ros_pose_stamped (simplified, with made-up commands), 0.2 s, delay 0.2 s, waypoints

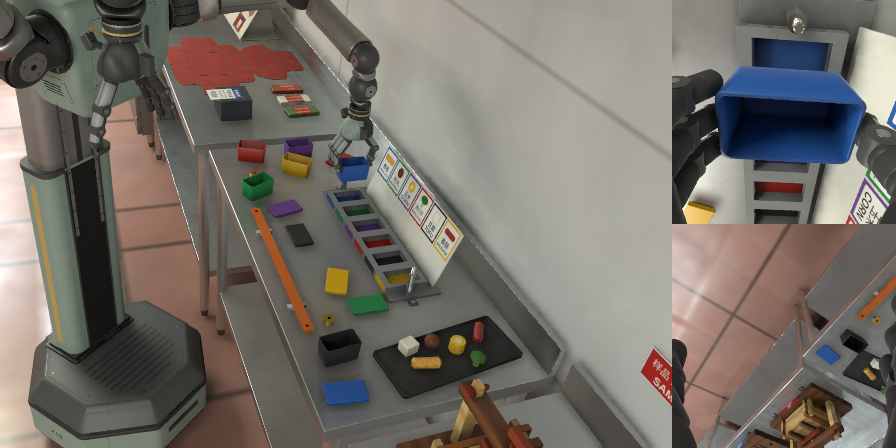R 455 -311 549, 0 0 -100, 0 100 0, 126, tips 0 -75 145, 23 74 147, 0 74 147, -23 74 147. L 513 458 142, 1 -1 -100, 64 77 0, 81, tips 0 53 145, 23 -46 146, 0 -46 146, -23 -46 146. Base. Camera 1215 -1037 1101, -36 73 -58, 86 50 11
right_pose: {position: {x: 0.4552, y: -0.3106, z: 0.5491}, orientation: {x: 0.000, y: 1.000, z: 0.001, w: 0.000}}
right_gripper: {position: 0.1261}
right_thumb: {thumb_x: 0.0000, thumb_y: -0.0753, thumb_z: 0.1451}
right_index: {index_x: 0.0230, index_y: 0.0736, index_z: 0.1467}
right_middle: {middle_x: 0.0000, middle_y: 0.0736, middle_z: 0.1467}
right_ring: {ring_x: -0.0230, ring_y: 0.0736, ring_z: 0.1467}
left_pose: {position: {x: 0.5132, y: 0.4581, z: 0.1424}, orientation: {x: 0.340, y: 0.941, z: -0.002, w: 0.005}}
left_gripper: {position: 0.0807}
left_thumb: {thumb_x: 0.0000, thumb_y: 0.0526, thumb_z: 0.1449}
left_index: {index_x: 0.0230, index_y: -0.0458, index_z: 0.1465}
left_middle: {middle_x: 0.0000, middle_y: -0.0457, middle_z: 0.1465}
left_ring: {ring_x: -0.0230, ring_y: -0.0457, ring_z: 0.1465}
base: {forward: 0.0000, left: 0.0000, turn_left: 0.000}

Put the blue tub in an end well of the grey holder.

right_pose: {position: {x: 0.4559, y: -0.3108, z: 0.5487}, orientation: {x: 0.000, y: 1.000, z: 0.001, w: 0.001}}
left_pose: {position: {x: 0.5127, y: 0.4631, z: 0.0913}, orientation: {x: 0.338, y: 0.941, z: 0.001, w: 0.005}}
left_gripper: {position: 0.0668}
left_thumb: {thumb_x: 0.0000, thumb_y: 0.0413, thumb_z: 0.1450}
left_index: {index_x: 0.0230, index_y: -0.0386, index_z: 0.1463}
left_middle: {middle_x: 0.0000, middle_y: -0.0386, middle_z: 0.1463}
left_ring: {ring_x: -0.0230, ring_y: -0.0397, ring_z: 0.1465}
base: {forward: 0.0002, left: 0.0000, turn_left: -0.001}
